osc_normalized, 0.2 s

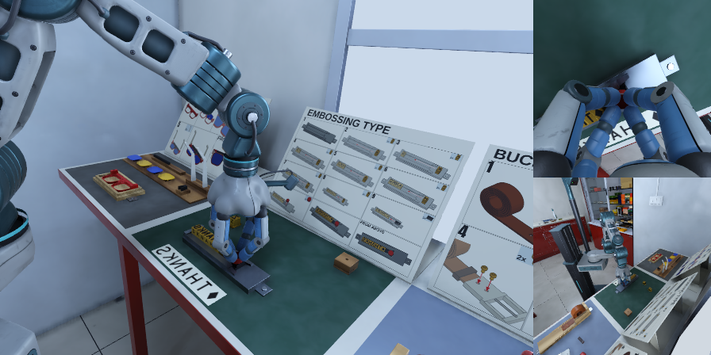R 359 -334 49, 0 1 -100, -87 50 0, 13, tips 0 -16 157, 16 0 157, 0 16 157, -15 0 158. Base. Camera -135 -365 401, 93 -3 -38, 0 -100 7

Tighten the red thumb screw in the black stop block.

[-0.002, 0.000, 0.000, -0.001, 0.000, -0.500, 0.98, 0.000, 0.025, -0.012, -0.036, 0.000, -0.018, 0.000, -0.038, -0.020, 0.033, 0.000, -0.025, 0.000, 0.000, 0.000]
